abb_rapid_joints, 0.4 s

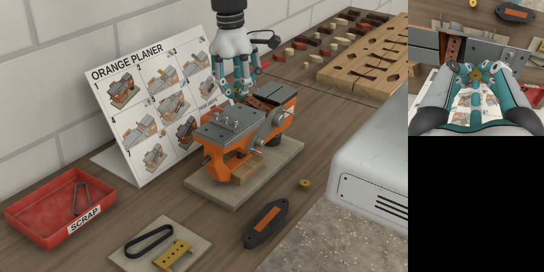R joints 10 31 109 -3 47 -56, 523 -93 225, -13 -1 -99, 68 73 -10, 19, tips 0 -19 147, 17 -5 147, 9 14 147, -10 13 147, -17 -6 147. Torso joints 811. Base. Camera 0 673 698, 53 -65 -54, -78 -63 0
MoveAbsJ [10.5,31.0,109.2,-2.5,47.3,-55.6], vmax, fine, tool0;
g_MoveTo 18.9;
Set_thumb [0.0,-19.1,146.7];
Set_index [17.2,-5.4,146.7];
Set_middle [8.8,14.2,147.0];
Set_ring [-10.5,12.8,146.7];
Set_little [-16.9,-5.6,146.5];
Set_torso [811.4];
Set_base [0.0,0.0,0.0];

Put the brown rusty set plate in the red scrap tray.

MoveAbsJ [0.4,23.5,122.0,-0.5,38.8,-62.3], vmax, fine, tool0;
g_MoveTo 3.9;
Set_thumb [0.0,-3.8,138.4];
Set_index [-1.7,3.5,134.7];
Set_middle [-1.2,-3.8,135.0];
Set_ring [2.5,-3.7,134.2];
Set_little [3.6,-1.5,134.4];
